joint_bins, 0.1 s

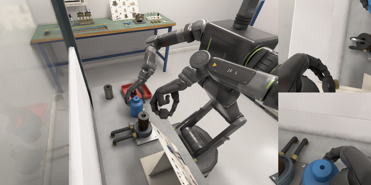R joints 55 44 -74 112 -150 52 -87, 484 -67 87, 6 54 -84, 99 -11 0, 77, tips 16 1 125, 24 93 125, 6 93 125, -10 43 56, -22 42 51. L joints 112 48 -104 128 54 -78 41, 460 190 273, 29 46 -84, -84 54 0, 35, tips 15 -21 124, 25 -71 126, 6 -71 125, -10 -43 56, -22 -42 51. Torso joints 336. Base. Camera 680 515 709, -26 -70 -66, -94 34 0

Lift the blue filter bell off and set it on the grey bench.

128 128 128 128 128 128 128 231 128 125 128 128 132 128 128 132 128 128 128 129 128 128 128 128 128 128 128 128 128 128 55 128 128 128 128 128 128 128 128 128 128 128 128 128 128 128 128 128 128 128
